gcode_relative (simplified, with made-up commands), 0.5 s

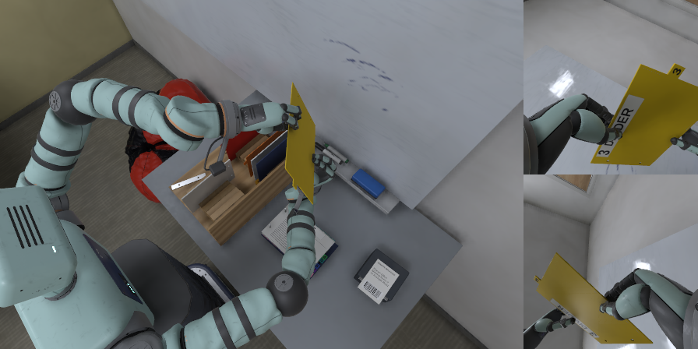R 594 -177 1254, -21 34 92, 66 -64 39, 0, tips 13 34 104, 18 42 105, 7 43 105. L 566 -134 1372, 60 -13 -79, -63 53 -57, 0, tips 12 -33 105, 18 -45 105, 3 -47 106. Base. Camera 308 -381 1872, 26 37 -89, 73 -68 -8

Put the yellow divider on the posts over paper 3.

T1 M100 (thumb) 1.8 -0.1 -0.1
T1 M100 (middle) -0.4 -0.9 -0.7
T2 G91 G1 X0.0 Y0.0 Z0.0 A0.0 B0.0 C0.0 S16.0
T2 M100 (thumb) 0.6 9.4 -0.5
T2 M100 (index) 0.0 -7.9 0.2
T2 M100 (middle) -0.1 -5.8 0.4
